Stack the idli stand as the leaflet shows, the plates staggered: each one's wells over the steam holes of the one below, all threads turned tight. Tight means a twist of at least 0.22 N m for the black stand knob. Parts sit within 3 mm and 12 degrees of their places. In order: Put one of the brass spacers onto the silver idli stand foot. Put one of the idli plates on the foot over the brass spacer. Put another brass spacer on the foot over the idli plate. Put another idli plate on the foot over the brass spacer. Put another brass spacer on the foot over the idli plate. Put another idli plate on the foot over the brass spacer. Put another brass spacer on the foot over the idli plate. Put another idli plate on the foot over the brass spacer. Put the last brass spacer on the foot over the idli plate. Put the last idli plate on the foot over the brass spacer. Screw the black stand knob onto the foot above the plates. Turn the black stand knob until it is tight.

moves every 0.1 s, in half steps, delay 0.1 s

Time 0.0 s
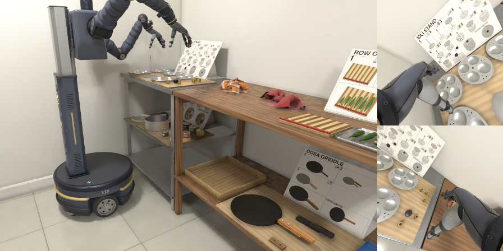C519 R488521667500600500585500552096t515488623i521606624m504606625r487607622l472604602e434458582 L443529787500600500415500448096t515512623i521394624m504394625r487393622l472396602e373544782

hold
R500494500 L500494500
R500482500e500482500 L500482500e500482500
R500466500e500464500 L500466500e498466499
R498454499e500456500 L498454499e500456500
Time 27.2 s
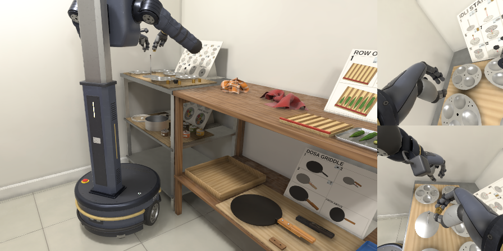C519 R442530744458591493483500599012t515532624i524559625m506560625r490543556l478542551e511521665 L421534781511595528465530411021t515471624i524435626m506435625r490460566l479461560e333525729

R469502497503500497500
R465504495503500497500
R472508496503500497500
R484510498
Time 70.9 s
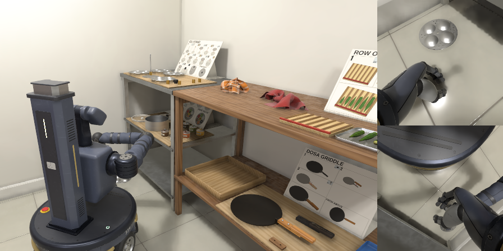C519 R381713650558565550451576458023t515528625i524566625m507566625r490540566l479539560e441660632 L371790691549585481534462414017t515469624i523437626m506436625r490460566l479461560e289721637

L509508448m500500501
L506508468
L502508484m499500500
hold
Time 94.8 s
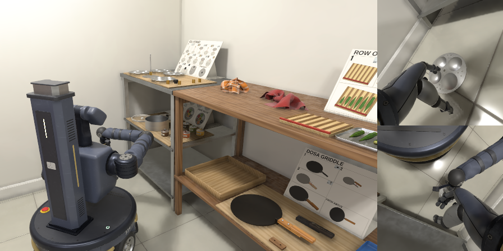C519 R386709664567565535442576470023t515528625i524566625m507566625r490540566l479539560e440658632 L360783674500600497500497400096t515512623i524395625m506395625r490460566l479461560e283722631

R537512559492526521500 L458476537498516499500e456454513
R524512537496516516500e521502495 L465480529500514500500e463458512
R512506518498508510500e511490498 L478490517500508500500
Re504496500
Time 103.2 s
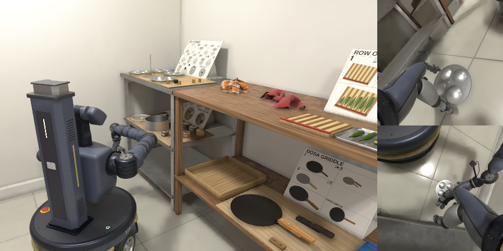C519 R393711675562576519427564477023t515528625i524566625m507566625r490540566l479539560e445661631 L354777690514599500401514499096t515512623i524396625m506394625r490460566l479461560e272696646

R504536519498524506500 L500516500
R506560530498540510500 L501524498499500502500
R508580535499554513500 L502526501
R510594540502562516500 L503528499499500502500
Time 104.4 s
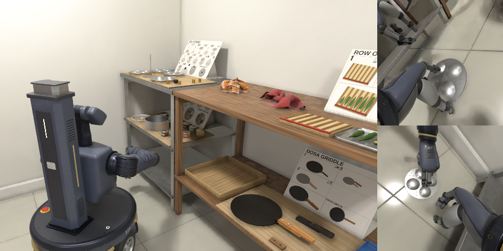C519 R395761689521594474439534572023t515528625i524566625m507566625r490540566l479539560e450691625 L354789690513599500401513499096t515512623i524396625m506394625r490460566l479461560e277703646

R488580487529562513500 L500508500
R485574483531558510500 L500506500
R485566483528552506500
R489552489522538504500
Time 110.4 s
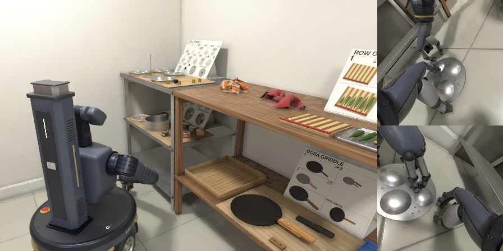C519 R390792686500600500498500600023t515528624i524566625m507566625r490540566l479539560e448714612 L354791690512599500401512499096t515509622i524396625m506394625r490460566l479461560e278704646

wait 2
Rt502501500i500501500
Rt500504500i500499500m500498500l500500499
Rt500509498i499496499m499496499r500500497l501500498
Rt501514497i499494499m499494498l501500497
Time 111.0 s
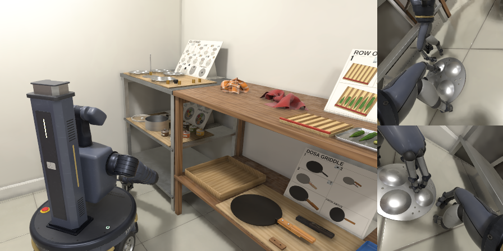C519 R390792686500600500498500600021t515529624i524566625m507565625r490540566l478539559e448714612 L355791690512599500401512499096t515508623i524396625m506394625r490460566l479461560e278703646

Rt500498501i500501501m500501501r500500501l500500501
Rt499492502r500500502
Ri501505501l500500502
Rt499493501m500502500 Lt501500500
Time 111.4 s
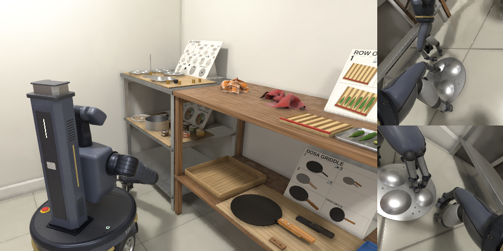C519 R390792686500600500498500600016t515532624i523563625m506564625r490540566l478539559e448714612 L354791690512599500401512499096t515508623i524396625m506394625r490460566l479461560e278703646

Ri501504501m500502500
Rt499494501
hold
Rt500495501
hold
Ri500503500
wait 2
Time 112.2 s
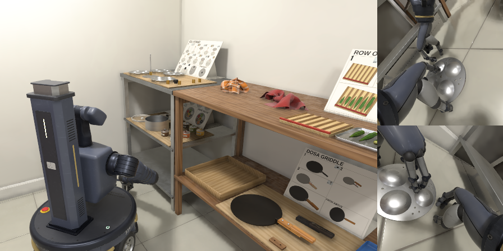C519 R390792686500600500498500600023t515528624i524567625m506566625r490540566l479539560e448714612 L355791690512599500401512499096t516508623i524396625m506394625r490460566l479461560e278704646

R500504500494502500500t500495500 L505502498
R497502501487502499500 L513504499
R498502499487500499500t500498500i500500501 L515504499
Rt500503500 L513502501
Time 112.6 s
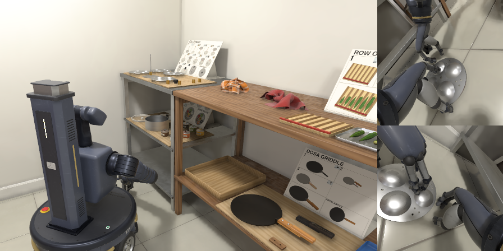C519 R390791686501600495499505600028t515524624i524568625m506566625r490540566l479539560e447714613 L356791690512599500401512499096t516511623i524396625m506394625r490460566l479461560e279704646

Ri500499500 L513502501
Rt500503500 L513502499t500497500
Ri501498500 L511502500
hold
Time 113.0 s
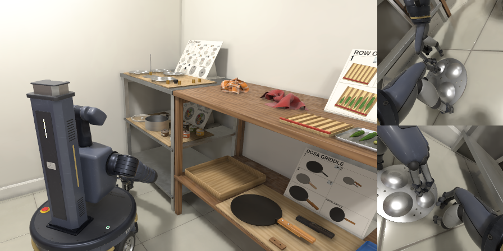C519 R390791686500600494499506600024t515527624i523568626m506566625r490540566l479539560e447713613 L358791690511599500401511499096t516511622i524396625m506394625r490460566l479461560e280704647

Lt499496501
hold
Ri500498499 Lt498495501m500499500
hold
Ri500497499
R497504497
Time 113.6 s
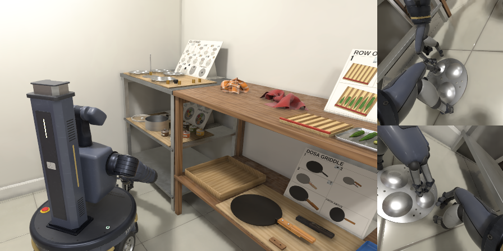C519 R390791686500600494499506600023t515527624i524566625m506566625r490540566l479539560e447713613 L358791690512599500401512498096t516511622i524396625m506394625r490460566l479461560e280704647

Lt498495501
Ri500498500
hold
Lt497495501
hold
Lm500499501
hold
Ri500499500
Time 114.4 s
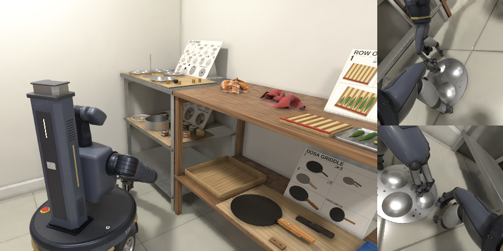C519 R390791686501600494499506600023t515527625i524565625m506566625r490540566l479539560e447713613 L358791690512599500401512498096t515511622i524396625m507394625r490460566l479461560e280704647

hold
hold
Lt499496501
Ri500501500 Lm499499499
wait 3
Lt500496501m501500500
hold
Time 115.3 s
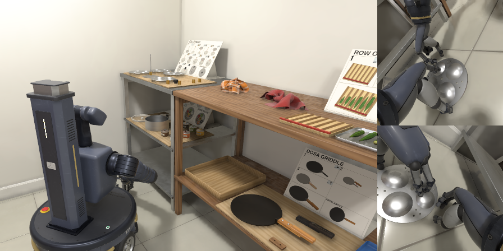C519 R390791686501600493499507600023t515527625i524565625m506566625r490540566l479539560e447713613 L358791690512599500401512498096t515511622i524396625m506394625r490460566l479461560e280704647

hold
Ri501501500
hold
hold
Ri501501501
Lm500501501
hold
hold
Lt500496501
hold
Lm500500499
Ri501502500
hold
Lm500499500
hold
hold
Ri501502501
hold
Lt500497500
Ri500503501
Lt500496501
hold
Ri501503501
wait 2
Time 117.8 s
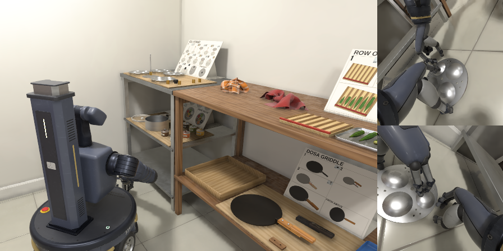C519 R390791686501600493499507600023t515527625i523565626m506566625r490540566l479539560e447713613 L358791690512599500401512499096t515511622i524396625m506394625r490460566l479461560e280704647

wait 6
Ri501504501 Lt500496501
hold
hold
Ri502504500
hold
hold
hold
hold
Ri501504501
Lt501497500
hold
Rm500499500 Lt501496501
Ri500504502 Lt500496501
hold
hold
Ri501504501m500501500
hold
hold
hold
hold
hold
Ri502505501
hold
hold
hold
Ri501505500
hold
hold
hold
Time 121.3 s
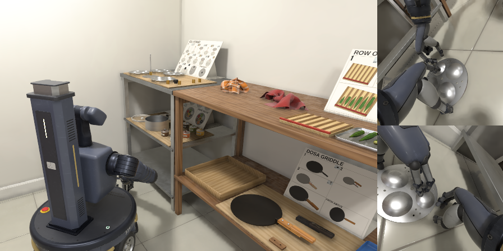C519 R390791686501600493499507600023t515527625i524566625m506565625r490540566l479539560e447713613 L358791690512599500401512499096t515511622i524396625m506394625r490460566l479461560e280704647

Lt500496501
hold
Rm500499500
Ri501504502
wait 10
Ri501505500
Lt499496501
hold
hold
L505502498500500496500
L507500498500500494500
Ri502504502 L507496498501500492500
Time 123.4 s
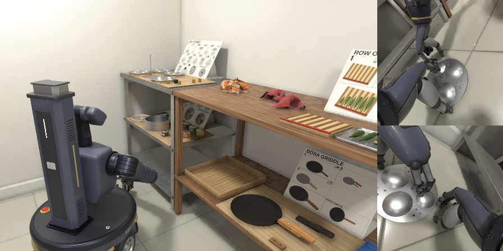C519 R390791686501600493499507600023t515527625i524566625m506565625r490540566l479539560e447713613 L358791690513599500401513498096t515512622i524396625m506394625r490460566l479461560e280704647

L504494500499500491500t500495501
L503494499499500491500
Ri501505501 L500494500501500492500t501497501
L500492500500500494500
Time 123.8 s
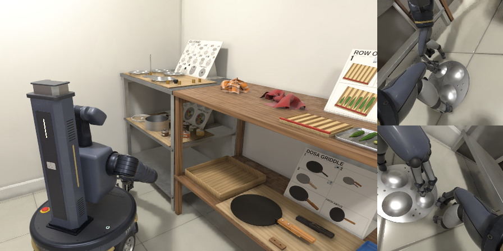C519 R390791686501600493499507600023t515527625i524565626m506565625r490540566l479539560e447713613 L359789690518598500402518499096t515509623i524396625m506394625r490460566l479461560e279705645

L500490500500500494500
L498492499498500493500t500503500
L498492499498500493500t500505499
L499490502500500494500
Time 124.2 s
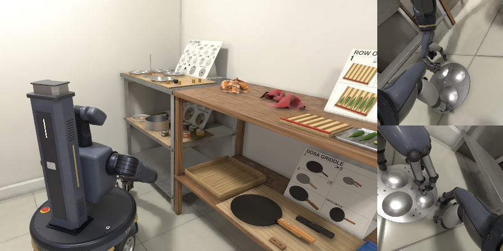C519 R390791686501600493499507600023t515527625i524566625m506565625r490540566l479539560e447713613 L359787690523597500403523498096t515509623i524396625m506394625r490460566l479461560e278706644

L499492502502500494500t500502500
hold
hold
hold
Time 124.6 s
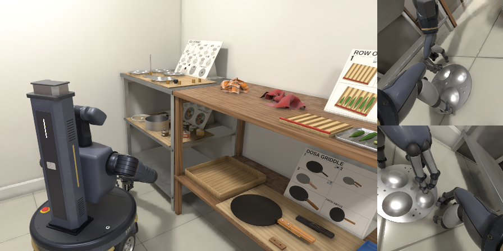C519 R390791686501600493499507600023t515527625i524566625m506565625r490540566l479539560e447713613 L359786690526597501403526499096t515512623i524396625m506394625r490460566l479461560e277706643

L496500499498500499500t500493501i500503500m500503500
L492498499499500497500t500485501i500511500m500511500
Ri501505501 L489496500500500496500t500485501i500511500m500512500
L489494500500500494500t500487500i500508499m500512500
L487496499501500492500t500487500i500509499m500512500
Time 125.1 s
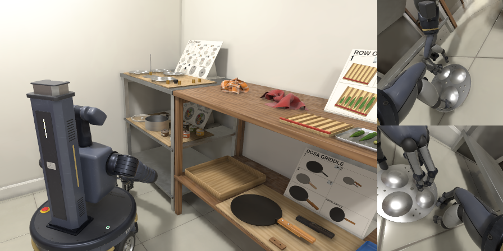C519 R390791686501600493499507600023t515527625i524566625m506565625r490540566l479539560e447713613 L358785690528596500404528498079t515499624i523407626m506403625r490460566l479461560e276706642

L487496499500500489500t500485500i500512500m500512500
L485496499499502487500t500485500i500512500m500512500
L485498501499500487500t500489500i500512500m500512500
L485500501499500485500t500498500i500511500m500512500
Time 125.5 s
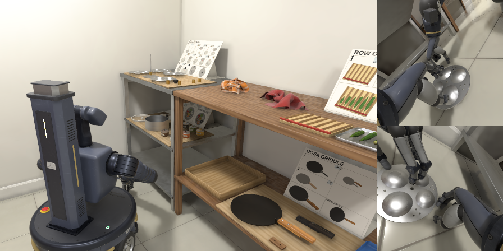C519 R390791686501600493499507600023t515527625i524566625m506565625r490540566l479539560e447713613 L355784690536593500407536499049t515482624i524419625m506418625r490460566l479461560e274708639

L485498501501500485500t500499500i500505500m500505500
L485500501501500485500t500498500i500504500m500505500
L485500501500500483500t501491498i500503499m500503499r500500499l500500499
L485500499500500483500t500498500i500502500m500502500l501500500
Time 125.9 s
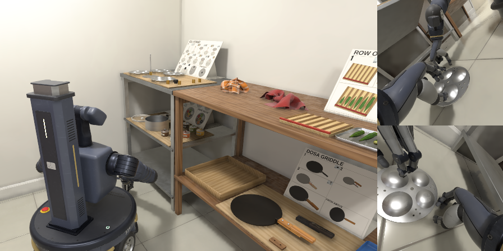C519 R390791686500600493499507600023t515527625i524566625m506565625r490540566l479539560e447713613 L352784690546589501411546499035t515478624i524428625m506428625r490460566l479461560e274711636

L485502499500500483500t500492498i500504499m500504499l500500499
L487502499500502483500t500503501i500498501m500499501l500500501
L487502499499500485500t500503501i500499501m500499501
L487502499499500487500r500500501
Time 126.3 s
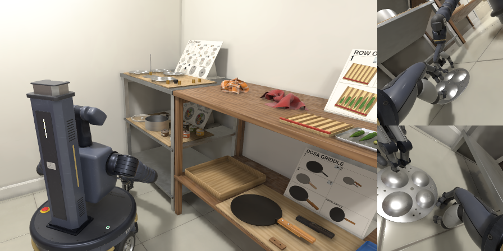C519 R390791686500600493499507600023t515527625i524566625m506565625r490540566l479539560e447713613 L349783690558582501418558500025t515471623i524432625m506432625r490460566l478461559e275715634

L489504500499500485500
L491504501501500487500
L491506501500500489500
L492508499499500491500
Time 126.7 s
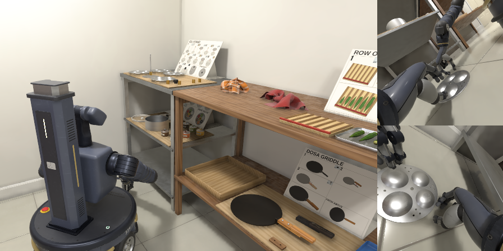C519 R390791686501600493499507600023t515527625i524566625m506565625r490540566l479539560e447713613 L347784690566575501425566499031t515476625i524430626m506430626r490460566l478461560e278718633

L494510500500500494500
L494510500500502496500
L493510502500502496500
L496512500
